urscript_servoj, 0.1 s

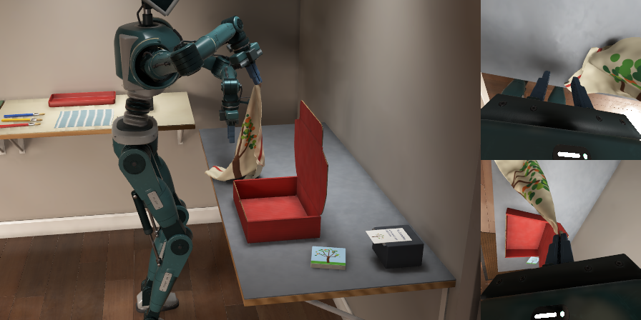R joints 135 70 -110 129 -87 89 112, 398 -287 397, 42 -7 -91, 75 59 30, 2. L joints 65 0 -90 95 65 -92 94, 327 -90 116, 0 0 -100, 0 -100 0, 42. Torso joints 457. Base. Camera 35 -2467 996, 13 92 -38, 99 -14 -1
servoj([2.3598, 1.2212, -1.9246, 2.2586, -1.5257, 1.5457, 1.9544]) # right
rq_move(249) # right
servoj([1.1373, 0.0060, -1.5712, 1.6609, 1.1370, -1.6061, 1.6459]) # left
rq_move(158) # left
set_torso([0.457])
set_base([0.000, 0.000, 0.0000])

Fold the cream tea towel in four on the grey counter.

rq_move(255) # right
servoj([1.1371, 0.0068, -1.5709, 1.6613, 1.1373, -1.6050, 1.6439]) # left
set_base([0.000, 0.000, -0.0001])
